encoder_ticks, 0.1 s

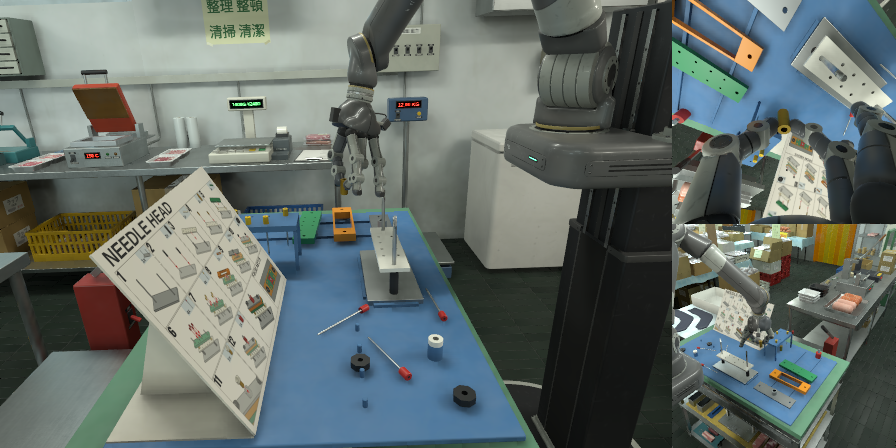R joints -41 35 -63 126 50 54 158, 528 -57 208, 21 13 -97, -54 84 -1, 12, tips 0 -19 176, 30 96 176, 0 16 178, -30 95 176. Torso joints 883. Base. Camera 541 902 458, 1 -94 -35, -100 0 -3
1577,2441,1326,3483,2616,2662,3846,12,0,-19,176,30,96,176,0,16,178,-30,95,176,883,0,0,2048

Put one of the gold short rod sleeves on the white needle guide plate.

1515,2360,1273,3531,2531,2659,3823,1,0,-11,173,30,95,176,0,4,173,-30,94,176,883,0,0,2048
